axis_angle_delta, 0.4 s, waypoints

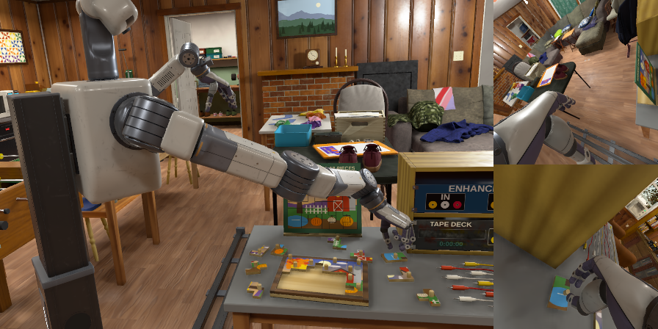R 740 -341 50, 0 0 -100, 66 -75 0, 17, tips 15 31 124, 24 63 125, 7 63 125, -10 40 66, -21 39 60. L 551 296 446, 0 0 -100, -100 0 0, 96, tips 15 12 123, 21 -106 124, 4 -106 125, -13 -107 122, -28 -104 102. Base. Camera -242 -1014 611, 55 80 -25, 82 -57 -6

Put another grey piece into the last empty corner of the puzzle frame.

right position: -0.1 -0.1 -1.5; rotation: 0.25 -0.96 0.11 0.4; gripper: 1.7; thumb: 0.0 0.0 0.0; index: 0.0 0.0 0.0; middle: 0.0 0.0 0.0; ring: 0.0 0.0 -0.1; little: 0.0 0.0 0.0
left position: 0.0 0.0 0.0
base: 0.0 0.0 0.0
